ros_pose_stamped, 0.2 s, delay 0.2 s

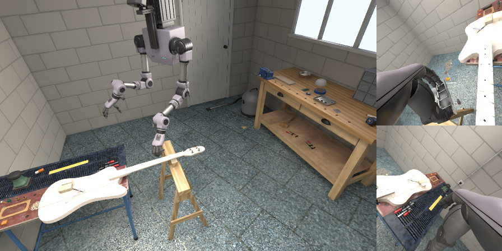R 506 -177 1156, 0 -8 -100, 94 -33 3, 96, tips 15 -12 123, 26 105 124, 5 106 125, -16 106 122, -40 102 103. L 492 276 983, 1 0 -100, -97 -24 -1, 62, tips 13 -10 124, 24 -84 126, 5 -89 126, -14 -79 122, -35 -80 109. Base. Camera 1141 1150 1953, -61 -53 -59, -61 79 -7
right_pose: {position: {x: 0.5057, y: -0.1768, z: 1.1565}, orientation: {x: 0.814, y: 0.579, z: -0.024, w: 0.035}}
right_gripper: {position: 0.0960}
right_thumb: {thumb_x: 0.0150, thumb_y: -0.0121, thumb_z: 0.1231}
right_index: {index_x: 0.0259, index_y: 0.1055, index_z: 0.1244}
right_middle: {middle_x: 0.0050, middle_y: 0.1063, middle_z: 0.1253}
right_ring: {ring_x: -0.0161, ring_y: 0.1062, ring_z: 0.1217}
right_little: {little_x: -0.0397, little_y: 0.1020, little_z: 0.1032}
left_pose: {position: {x: 0.4923, y: 0.2761, z: 0.9828}, orientation: {x: -0.789, y: 0.615, z: -0.001, w: 0.003}}
left_gripper: {position: 0.0621}
left_thumb: {thumb_x: 0.0126, thumb_y: -0.0099, thumb_z: 0.1244}
left_index: {index_x: 0.0239, index_y: -0.0844, index_z: 0.1258}
left_middle: {middle_x: 0.0050, middle_y: -0.0895, middle_z: 0.1255}
left_ring: {ring_x: -0.0137, ring_y: -0.0791, ring_z: 0.1217}
left_little: {little_x: -0.0349, little_y: -0.0796, little_z: 0.1094}
base: {forward: 0.0000, left: 0.0000, turn_left: 0.000}

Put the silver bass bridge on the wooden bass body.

right_pose: {position: {x: 0.5050, y: -0.1758, z: 1.1560}, orientation: {x: 0.814, y: 0.579, z: -0.024, w: 0.035}}
right_thumb: {thumb_x: 0.0150, thumb_y: -0.0120, thumb_z: 0.1231}
right_index: {index_x: 0.0259, index_y: 0.1054, index_z: 0.1244}
right_ring: {ring_x: -0.0161, ring_y: 0.1062, ring_z: 0.1218}
left_pose: {position: {x: 0.4916, y: 0.2772, z: 0.9832}, orientation: {x: -0.789, y: 0.615, z: -0.001, w: 0.003}}
left_gripper: {position: 0.0473}
left_thumb: {thumb_x: 0.0177, thumb_y: -0.0472, thumb_z: 0.1159}
left_index: {index_x: 0.0219, index_y: -0.0624, index_z: 0.1227}
left_middle: {middle_x: 0.0050, middle_y: -0.0769, middle_z: 0.1236}
left_ring: {ring_x: -0.0141, ring_y: -0.0789, ring_z: 0.1217}
left_little: {little_x: -0.0349, little_y: -0.0800, little_z: 0.1093}
base: {forward: 0.0102, left: -0.0048, turn_left: -0.008}
